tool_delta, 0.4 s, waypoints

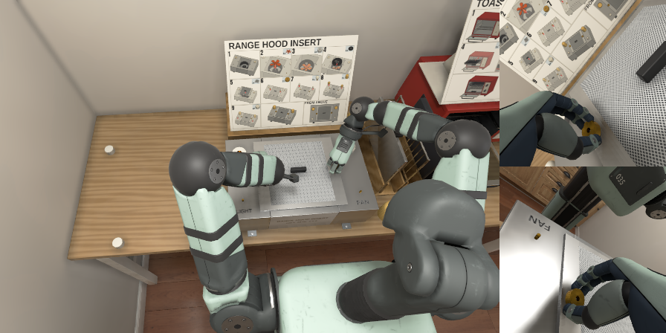R 289 829 461, -1 100 1, -50 0 -87, 19, tips 13 22 104, 20 52 105, 5 55 105, -8 34 55. L 47 827 441, 0 100 -1, 11 -1 -99, 17, tips 14 -26 104, 21 -54 105, 5 -56 105, -9 -34 52. Base. Camera 975, 1 87 49, 100 -1 0

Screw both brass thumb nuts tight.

R497500501501500598485t501512497i499495498m500494498r500500497 L499500500501500599485t501485495i498509497m500508497r500499497 B500500500
